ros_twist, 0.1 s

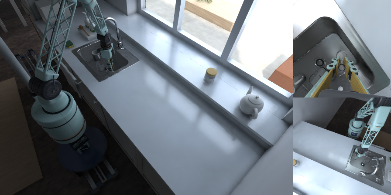R 608 111 889, 1 0 -100, -80 -60 0, 20. Base. Camera -88 -986 2045, 45 42 -79, 68 -74 0

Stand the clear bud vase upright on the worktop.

twist: {linear: {x: 0.001, y: 0.029, z: 0.224}, angular: {x: 0.00, y: 0.00, z: 0.00}}
gripper: {position: 0.001}
cmd_vel: {linear: {x: 0.000, y: 0.000}, angular: {z: 0.00}}
